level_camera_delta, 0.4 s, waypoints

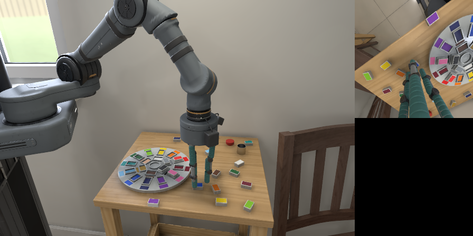R 43 463 597, -1 100 0, -100 -1 4, 33. Base. Camera 500, -2 41 91, 100 4 0

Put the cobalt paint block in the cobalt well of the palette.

R500508499500500499500
